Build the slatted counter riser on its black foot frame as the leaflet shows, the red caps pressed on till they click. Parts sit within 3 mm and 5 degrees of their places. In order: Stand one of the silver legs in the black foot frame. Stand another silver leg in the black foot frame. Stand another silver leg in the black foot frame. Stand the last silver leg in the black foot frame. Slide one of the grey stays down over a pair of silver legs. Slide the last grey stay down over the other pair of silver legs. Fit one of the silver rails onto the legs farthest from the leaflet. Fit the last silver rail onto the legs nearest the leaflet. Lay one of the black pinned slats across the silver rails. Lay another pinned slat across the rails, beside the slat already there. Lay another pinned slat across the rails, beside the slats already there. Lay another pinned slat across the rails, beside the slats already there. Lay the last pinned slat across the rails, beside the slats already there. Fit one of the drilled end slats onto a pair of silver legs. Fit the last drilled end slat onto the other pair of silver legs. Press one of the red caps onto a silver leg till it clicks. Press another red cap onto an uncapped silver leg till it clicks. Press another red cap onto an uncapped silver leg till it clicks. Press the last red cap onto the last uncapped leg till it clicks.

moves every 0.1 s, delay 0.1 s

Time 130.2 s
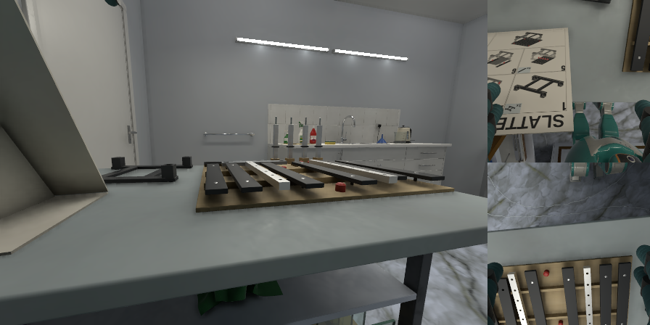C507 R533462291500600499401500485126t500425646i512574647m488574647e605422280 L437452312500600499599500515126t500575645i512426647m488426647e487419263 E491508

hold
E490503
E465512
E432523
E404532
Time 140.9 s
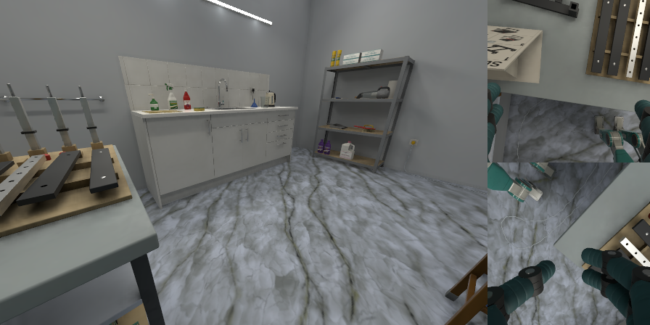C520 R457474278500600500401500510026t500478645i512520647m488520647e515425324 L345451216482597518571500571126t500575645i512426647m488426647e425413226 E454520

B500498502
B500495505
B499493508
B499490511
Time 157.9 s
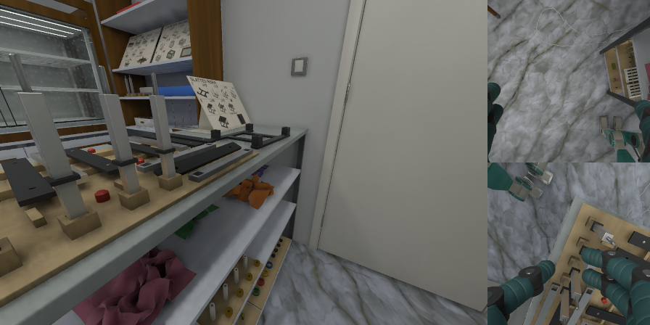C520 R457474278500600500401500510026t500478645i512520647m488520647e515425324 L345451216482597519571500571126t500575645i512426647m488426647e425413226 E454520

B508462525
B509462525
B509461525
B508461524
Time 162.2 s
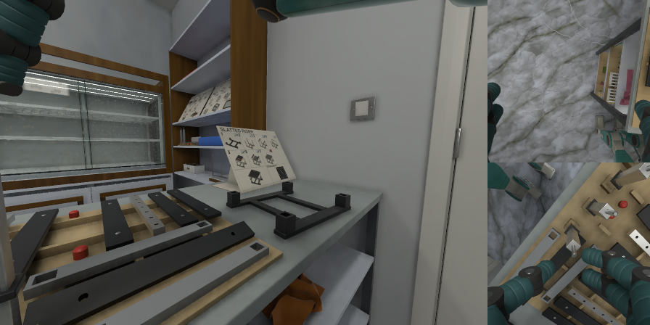C505 R456490278501600500400501509026t500478645i512520647m488520647e513435326 L345457216482597518571500571126t500575645i512426647m488426647e425418226 E454506

R499528500
R499527500500499500500e497510503
R499525500
R500523500
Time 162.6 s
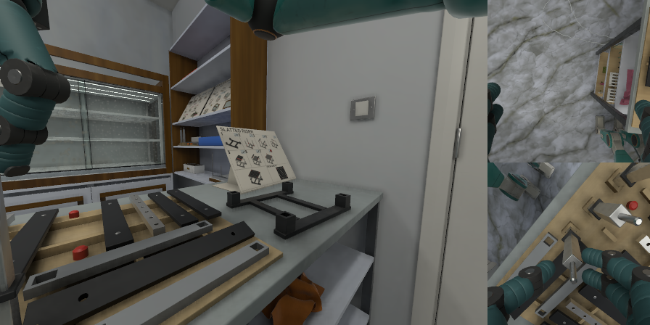C505 R455503278501600500400501508026t500478645i512520647m488520647e512441327 L345457216482597518571500571126t500575645i512426647m488426647e425418226 E454506

R500521500
R500516501
R500509501
hold
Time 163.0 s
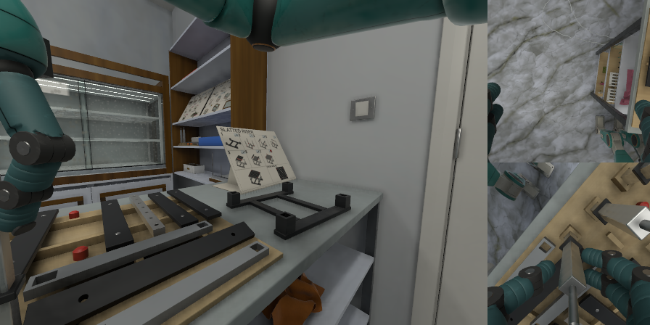C505 R455512278501600500400501507026t500478645i512520647m488520647e510446328 L345457216482597518571500571126t500575645i512426647m488426647e425419226 E454506

hold
R501499499t500504500i500496500m500496500
Ri500495500m500495500
Rt500505500i500495500m500495500
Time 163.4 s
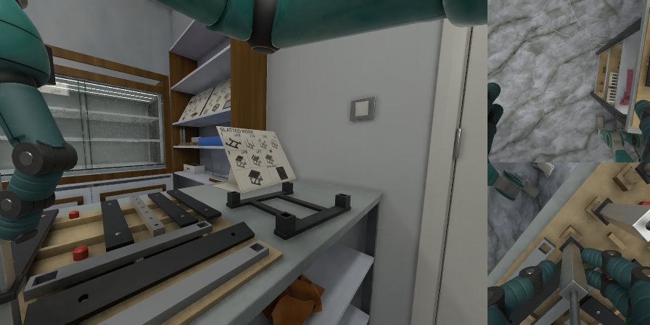C505 R456512278500600500400500507023t500480645i512519647m488519647e510446329 L345457216482597518571500571126t500575645i512426647m488426647e425419226 E454506

Rt500504500i500495500m500495500
Rt500504500i500495500m500495500
Rt500504500i500495500m500495500
Rt500502500i500495500m500495500
Rt500502499i500498499m500498499
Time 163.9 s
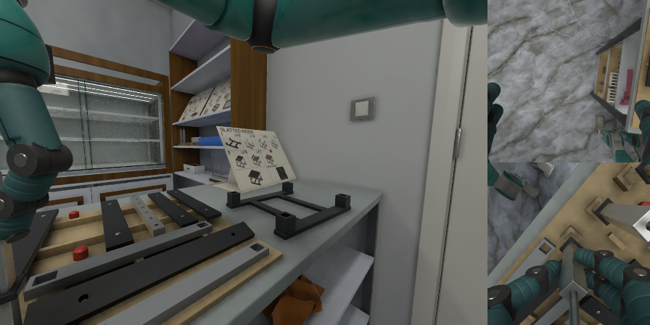C505 R456512278500600500400500507011t500484646i512513647m488513647e510446329 L345457216482597518571500571126t500575645i512426647m488426647e425419226 E454506

Rt500506498i500496498m500496498
Rt500511496i500493497m500493497
Rt500511496i500492497m500493497
Rt500511496i500491497m500492497
Rm500491497
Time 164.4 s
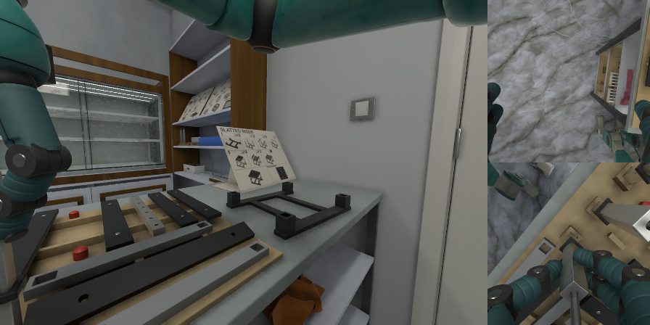C505 R456512278500600500400500507009t500486645i512512647m488512647e510446329 L345457216482597518571500571126t500575645i512426647m488426647e425419226 E454506

hold
R500498499
R500490499
R500480500
R501474501
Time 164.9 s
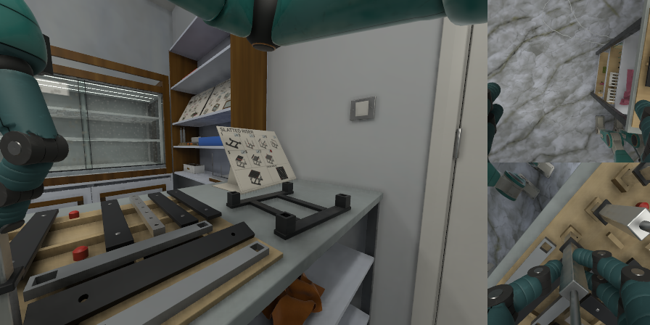C505 R456509278500600500400500507009t500486645i512512647m488512647e511445328 L345457216482597518571500571126t500575645i512426647m488426647e425419226 E454506

R503471503
R509473513
R516477524500501500500e529489509
R523482534
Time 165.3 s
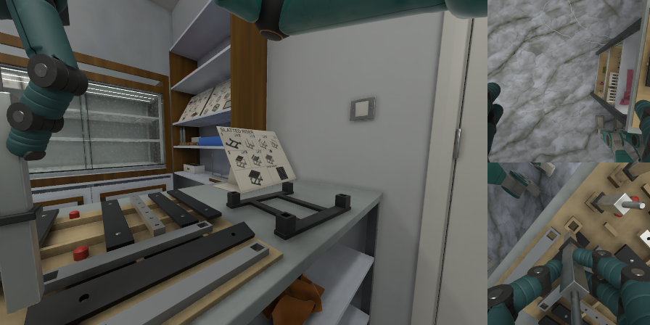C505 R458497282500600500400500508009t500486645i512512647m488512647e515440329 L345457216482597519571500571126t500575645i512426647m488426647e426419226 E454506

R527486540500501500500
R528489542
R528491542500501499500
R528493542
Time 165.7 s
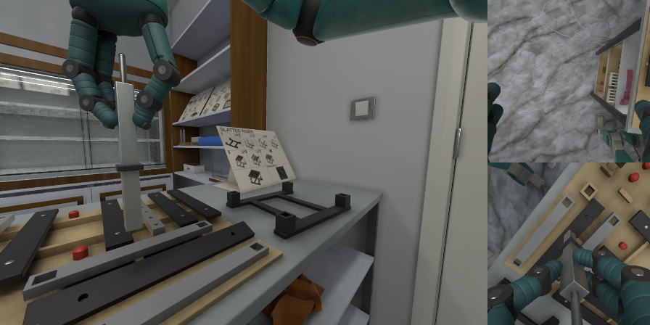C505 R470491300500600500400500509009t500486645i512512647m488512647e534439334 L345457216482597518571500570126t500575645i512426647m488426647e425418226 E454506

R528494543500501500500e543504504
R528495543e542503501
R529496543500501500500e540504499
R529497543
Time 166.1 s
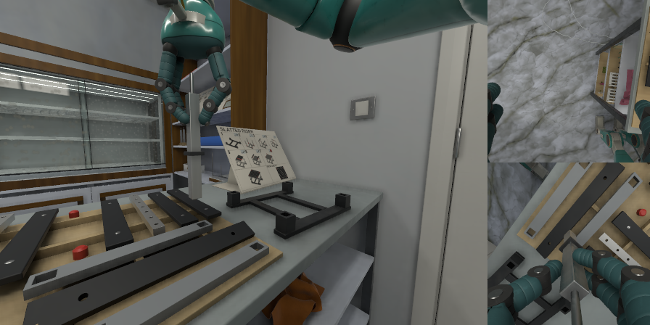C505 R483489319500600499401500510009t500486645i512512647m488512647e553441336 L345457216482597518571500570126t500575645i512426647m488426647e425418226 E454506

R528497543501501500500
R528498543501502499500
R528497543
R528498543500501500500
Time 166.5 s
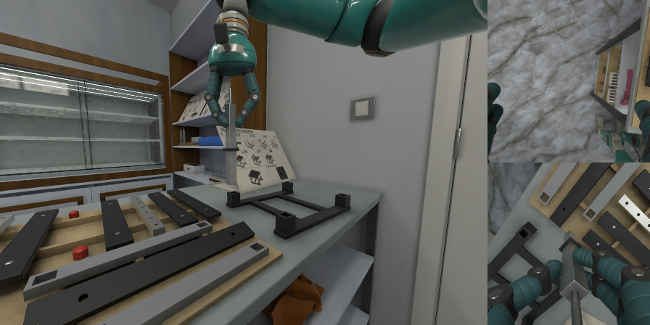C505 R496488338500600500401500513009t500486645i512512647m488512647e568444335 L345457216482597518571500571126t500575645i512426647m488426647e425419226 E454506

R528500543
R528500543
R528500543501501500500
R528501543501502500500
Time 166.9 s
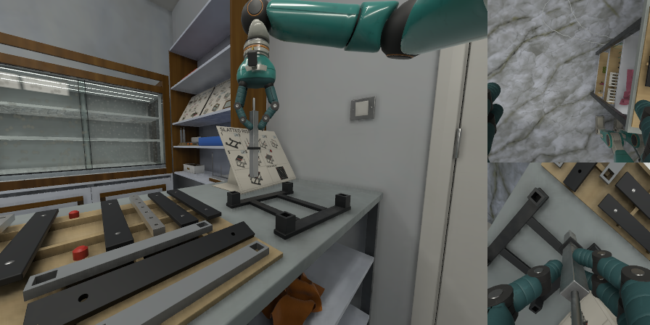C505 R508487357500600500401500513009t500486645i512512647m488512647e577447333 L345457216482597518571500571126t500575645i512426647m488426647e425419226 E454506

R528502543e506499497
R528503543500501500500
R528503543
R528505543
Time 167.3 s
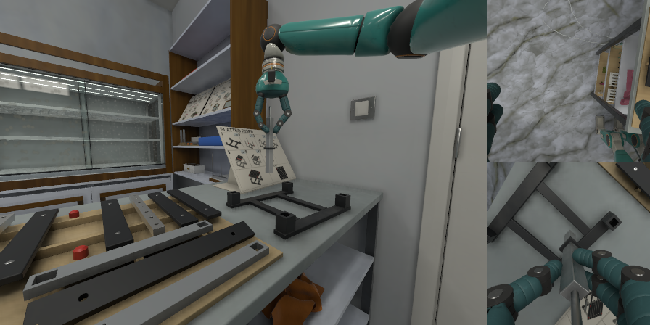C505 R521488376499600499401499515009t500486645i512512647m488512647e579447332 L345457216482597518571500571126t500575645i512426647m488426647e425418226 E454506

R528505543501501500500
R527507543
R526509542501501500500
R524513539
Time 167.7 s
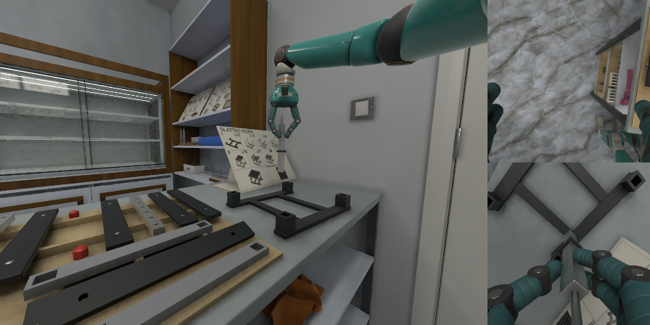C505 R534491395499600499401499517009t500486645i512512647m488512647e576449334 L345457216482597518571500571126t500575645i512426647m488426647e425418226 E454506

R521515534501501499500
R514516523
R506514513
R502508506
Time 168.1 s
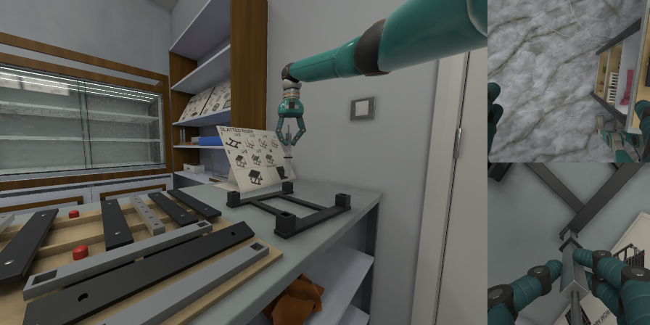C505 R543498407500600499402500518009t500486645i512512647m488512647e567453338 L345457216482597518571500571126t500575645i512426647m488426647e425418226 E454506

hold
hold
hold
R500501500
R500503500
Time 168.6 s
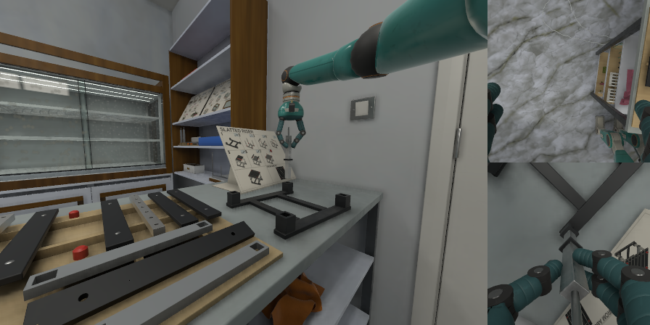C505 R543499408500600500402500518009t500486645i512512647m488512647e566454338 L345457216482597518571500571126t500575645i512426647m488426647e425418226 E454506

R500504500501500500500
R500505501
R500505501501500501500
R500505500
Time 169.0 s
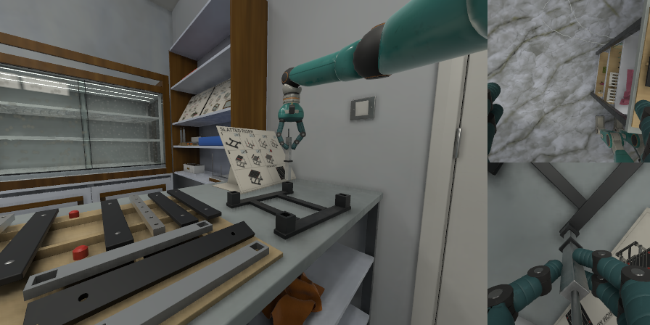C505 R543501409500600501402500518009t500486645i512512647m488512647e567454338 L345457216482597518571500571126t500575645i512426647m488426647e425418226 E454506

R501505500
R500505501
R500505500
R500505500
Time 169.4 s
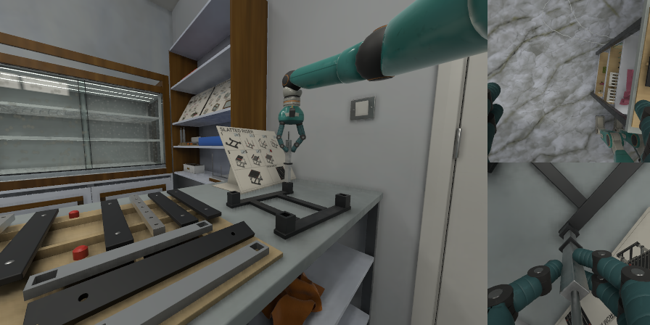C505 R543503409499600501402499518009t500486645i512512647m488512647e568455338 L345457216482597518571500571126t500575645i512426647m488426647e425418226 E454506

R500505500
R499505500
R500505500
R500505500
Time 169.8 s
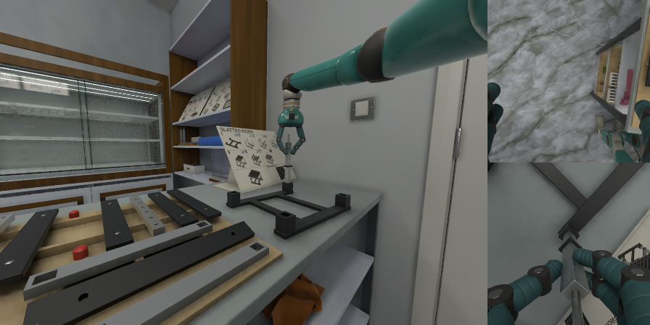C505 R543505409499600501402499518009t500486645i512512647m488512647e569456338 L345457216482597518571500571126t500575645i512426647m488426647e425418226 E454506

R500505500e501498500
R500505500
R500504500
R500505500
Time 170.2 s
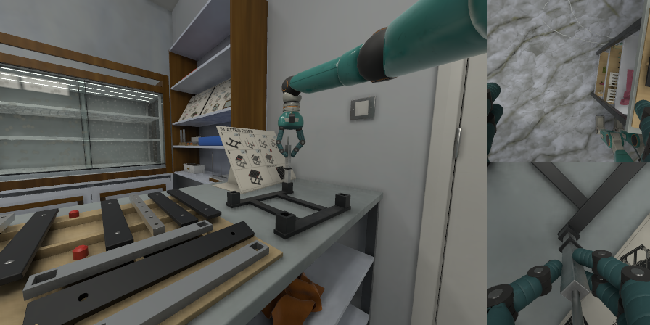C505 R543508409499600501402499518009t500486645i512512647m488512647e569455338 L345457216482597518571500571126t500575645i512426647m488426647e425418226 E454506

R500505500
R500505500
R500505500
R500505500
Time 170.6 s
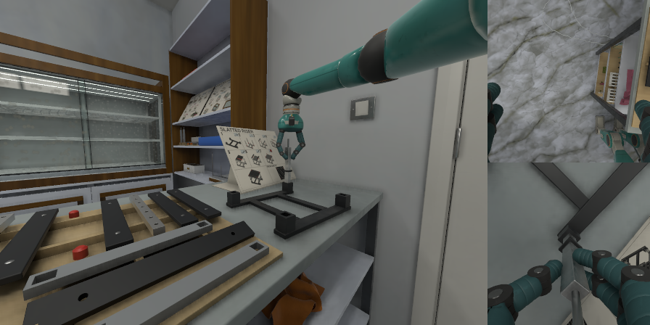C505 R543510409499600501402499518009t500486645i512512647m488512647e570456338 L345457216482597518571500571126t500575645i512426647m488426647e425418226 E454506

R500505500
hold
R500500500
hold
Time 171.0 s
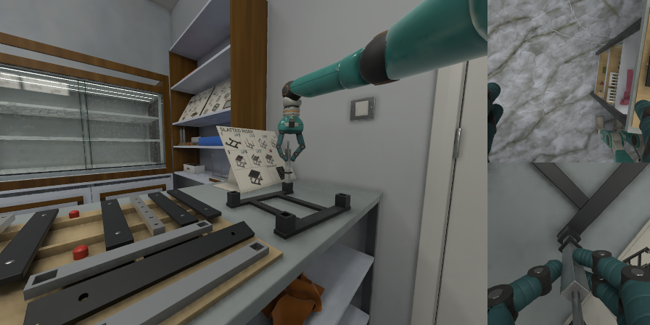C505 R543511409499600502402499518009t500486645i512512647m488512647e570457338 L345457216482597519571500571126t500575645i512426647m488426647e425418226 E454506

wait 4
Rt500508497i500494498m500495498
Rt500502499i500498499m500498499
Rt500499500i500501500m500501500
Rt500498500i500502500m500502500
Rt500497500i500503500m500503500
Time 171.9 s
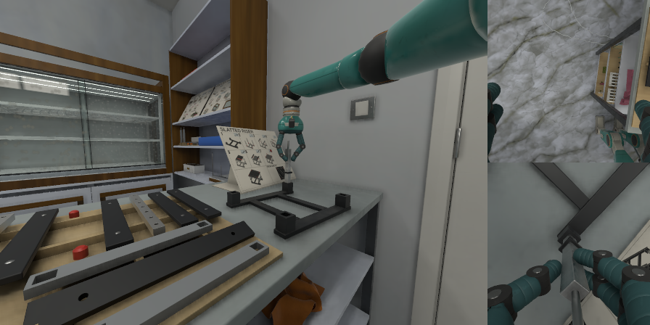C505 R543511409499600501402499518012t500484646i512513647m488513647e570457338 L345457216482597518571500571126t500575645i512426647m488426647e425418226 E454506

Rt500496500i500505500m500505500
Rt500493500i500508500m500508500
Rt500496500i500506500
Rm500504500
hold
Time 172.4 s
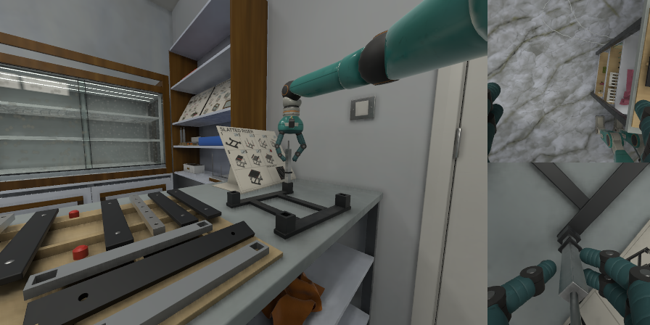C505 R543511409499600501402499518025t500478646i512520647m488520647e570457338 L345457216482597518571500571126t500575645i512426647m488426647e425418226 E454506

hold
hold
R500490499
R500480499
R500472500
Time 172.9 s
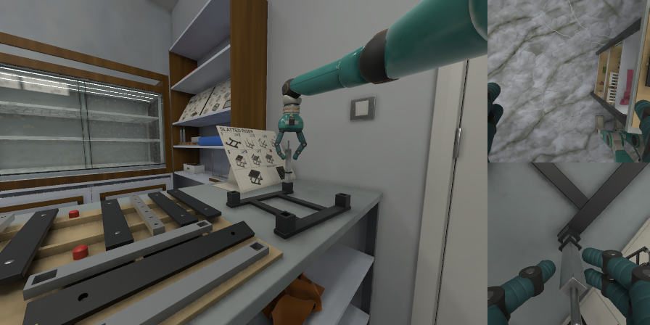C505 R543508408499600501402499518026t500478646i512521647m488521647e570456338 L345457216482597518571500571126t500575645i512426647m488426647e425418226 E454506

R499470500
R498470497
R495472491
R487476480500499499500
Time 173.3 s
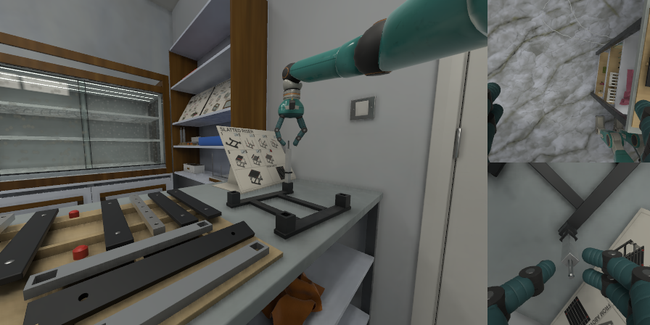C505 R542495408499600502402499518026t500478646i512521647m488521647e567452338 L345457216482597518571500571126t500575645i512426647m488426647e425418226 E454506

R479481469
R474485462
R472488459499499500500
R471492458e512494493
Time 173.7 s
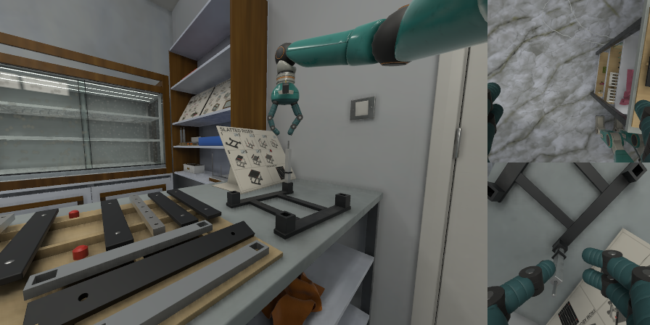C505 R532487394500600502401500517026t500478646i512521647m488521647e574449334 L345457216482597518571500571126t500575645i512426647m488426647e425418226 E454506

R471494458e508494495
R470495458499499500500e503495497
R470495458
R470496457
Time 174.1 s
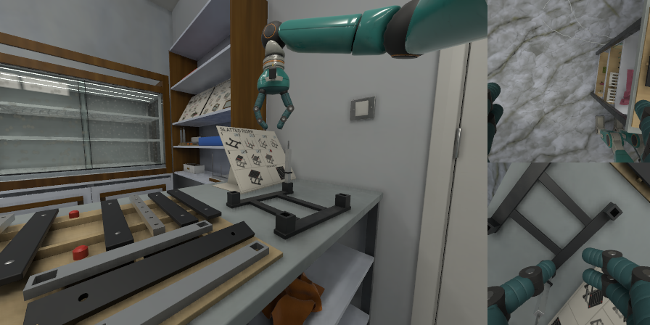C505 R519484375501600502401500515026t500478646i512521647m488521647e578447332 L345457216482597518571500571126t500575645i512426647m488426647e425418226 E454506

R471497458499499501500
R471498458
R471498458499499500500
R470498458
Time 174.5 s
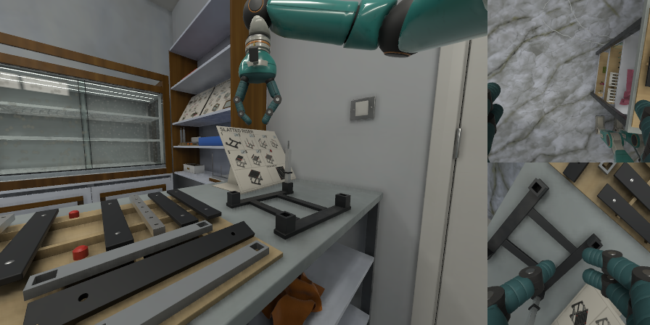C505 R506483356500600501401500514026t500478646i512521647m488521647e576446333 L345457216482597518571500571126t500575645i512426647m488426647e425418226 E454506

R470499458e481492503
R470499458500499500500e478491503
R471499458
R471500458499499500500
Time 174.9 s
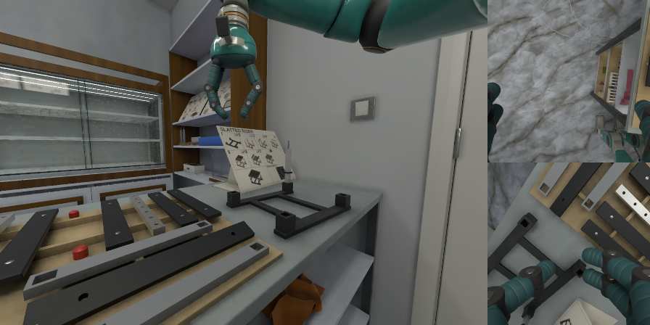C505 R493482338500600502401500513026t500478646i512521647m488521647e567443335 L345457216482597518571500571126t500575645i512426647m488426647e425419226 E454506

R471501458
R470501458
R471501458499499500500
R471501458e463491496
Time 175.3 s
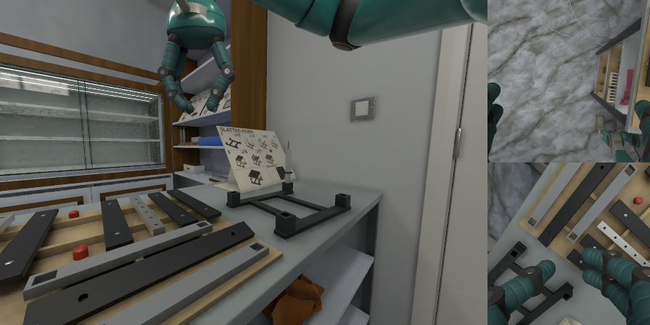C505 R480483319501600501401500512026t500478646i512521647m488521647e553441336 L345457216482597518571500571126t500575645i512426647m488426647e425419226 E454506

R470501458500499501500e462489493
R470502458500499501500e460493492
R471502458e458494489
R471504459499499500500e457495486
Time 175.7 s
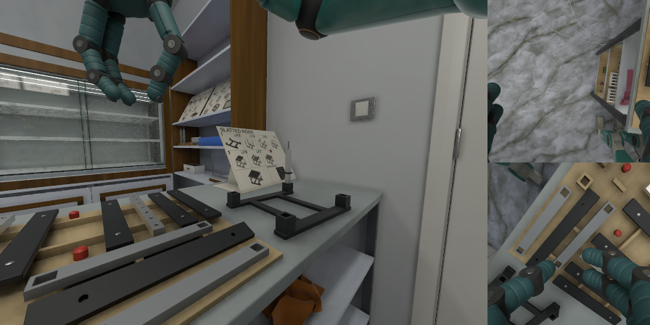C505 R466484300500600501401500510026t500478646i512521647m488521647e535437334 L345457216482597518571500571126t500575645i512426647m488426647e425418226 E454506

R470503458e460493483
R471505458
R471505459500499500500
R473506462
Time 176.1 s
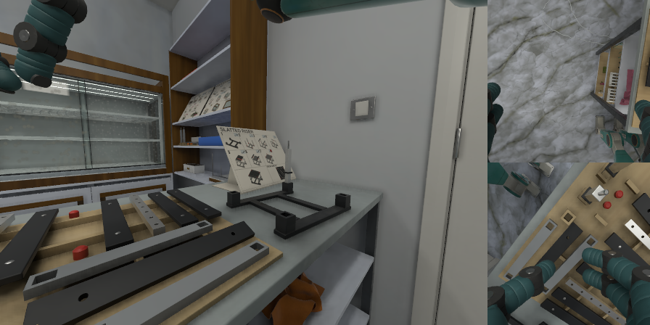C505 R453485282501600500400500509026t500478646i512521647m488521647e516434326 L345457216482597518571500571126t500575645i512426647m488426647e425419226 E454506

R476507466499499501500
R483509475
R489509484
R495505493
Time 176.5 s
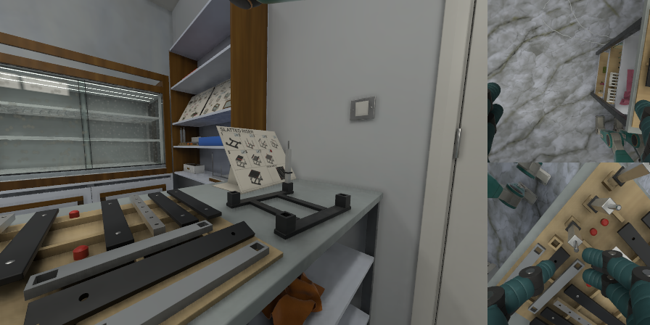C505 R444489269500600500400500508026t500478646i512521647m488521647e502435318 L345457216482597518571500571126t500575645i512426647m488426647e425418226 E454506

hold
R500500500
hold
R500502500e501497499
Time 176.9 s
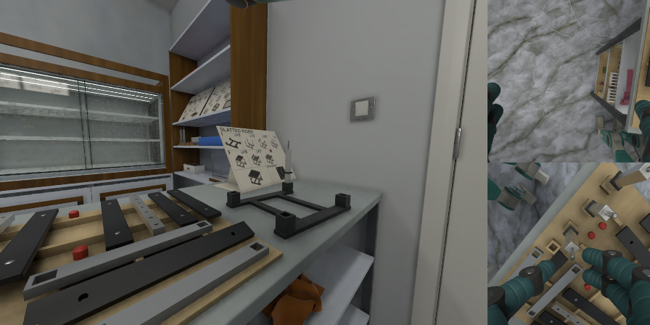C505 R443490267500600500400500508026t500478646i512521647m488521647e500435316 L345457216482597518571500571126t500575645i512426647m488426647e425418226 E454506

R500510501
R500519501
R500527501500499500500
R499530501
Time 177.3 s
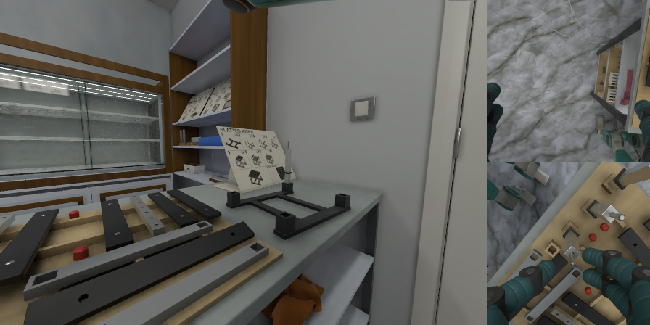C505 R443496268500600500400500508026t500478646i512521647m488521647e500437317 L345457216482597518571500571126t500575645i512426647m488426647e425419226 E454506

R499530500
R500528500
R500524500
R500519501
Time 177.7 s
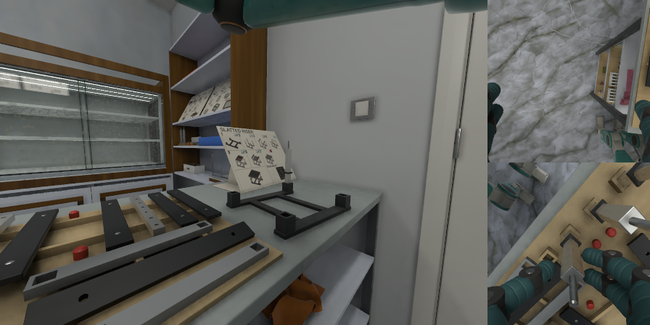C505 R443508268500600500400500507026t500478646i512521647m488521647e498444319 L345457216482597518571500571126t500575645i512426647m488426647e425419226 E454506

R500511501
hold
hold
hold
R501500499t500505500i500494500m500494500
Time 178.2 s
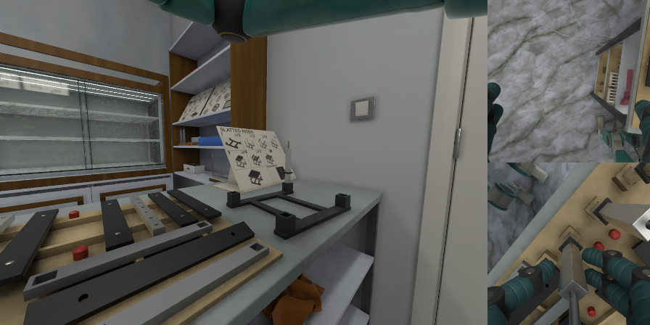C505 R443512268500600500400500507026t500478646i512521647m488521647e497446320 L345457216482597518571500571126t500575645i512426647m488426647e425419226 E454506

R501499499
Rt500505500i500494500m500494500e500495498
Rt500505500i500494500m500494500
R500500500t500505500i500494500m500494500
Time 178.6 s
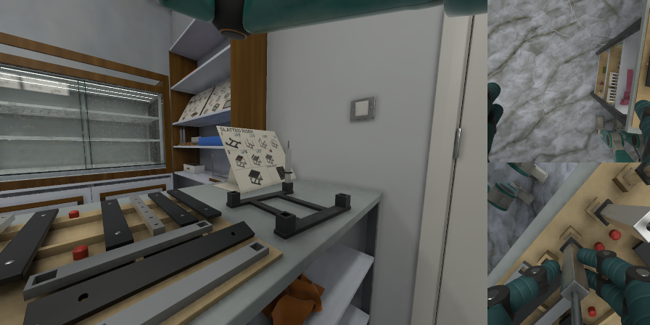C505 R443512268500600500400500507015t500483646i512515647m488515647e497445319 L345457216482597518571500571126t500575645i512426647m488426647e425418226 E454506

Rt500505500i500494500m500494500
Rt500503499i500497499m500498499
Rt500507497i500495497m500495497
Rt500511495i500492496m500492496
Rt500511495i500491496
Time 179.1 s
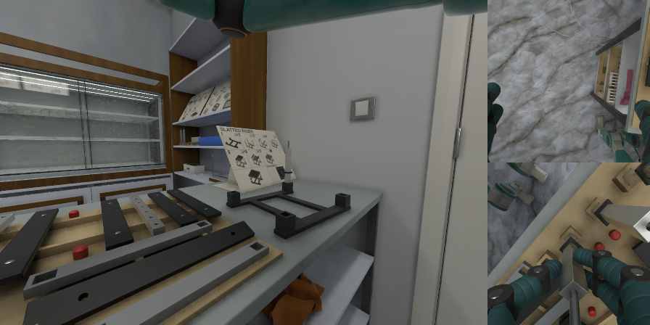C505 R443512268500600500400500507010t500485646i512513647m488513647e497445319 L345457216482597518571500571126t500575645i512426647m488426647e425418226 E454506

Rt500511495m500491497
hold
hold
R500490500
R501479500
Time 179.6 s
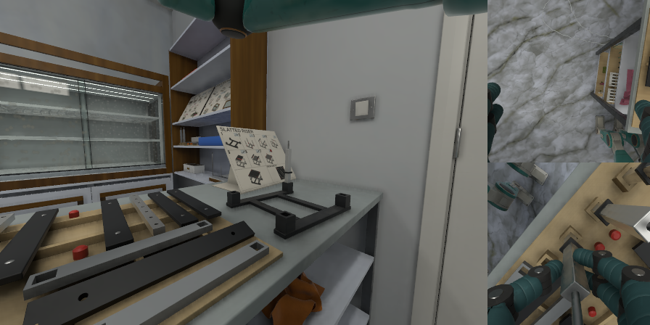C505 R443512268500600500400500507009t500486645i512512647m488512647e497445319 L345457216482597518571500571126t500575645i512426647m488426647e425418226 E454506

R503472501
R507472504
R517474513500501499500
R529478523
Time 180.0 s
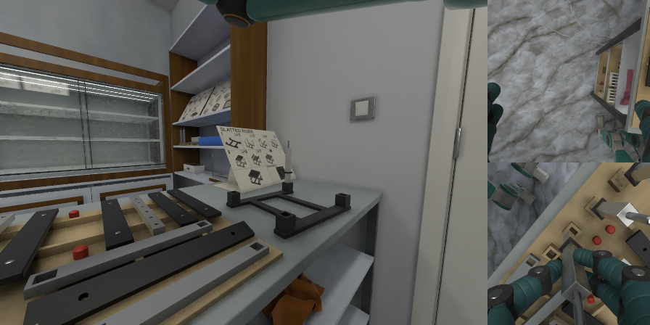C505 R445501268500600500400500507009t500486645i512512647m488512647e500440319 L345457216482597518571500571126t500575645i512426647m488426647e425418226 E454506

R536483529e541491522
R540487531
R541490532501501499500
R541492532
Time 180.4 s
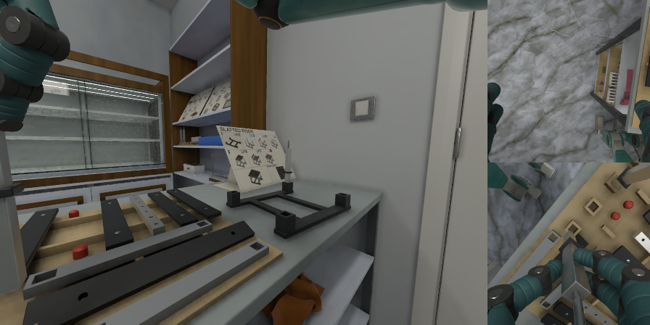C505 R459493280500600500400500508009t500486645i512512647m488512647e517436328 L345457216482597518571500570126t500575645i512426647m488426647e425418226 E454506

R541493532500501499500
R542494532e554503511
R542495533500501500500e555502505
R541496533500502499500
